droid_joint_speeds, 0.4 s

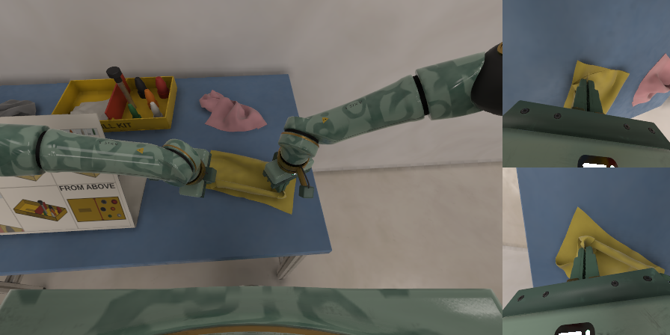R joints 92 19 -128 98 -112 55 -141, 404 -80 38, 0 9 -100, -48 87 8, 2. L joints 74 36 -109 110 59 -72 13, 430 121 38, 37 -11 -92, 91 -14 38, 2. Torso joints 419. Base. Head 0 57. Camera 111 0 592, 54 0 -84, 0 -100 0

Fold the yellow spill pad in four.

[0.17, 0.04, 0.07, 0.00, 0.20, 0.13, -0.22, 1.00, 0.20, -0.03, 0.10, -0.02, 0.40, -0.11, -0.02, 1.00, 0.000, 0.000, 0.000, 0.000, 0.00, 0.00]
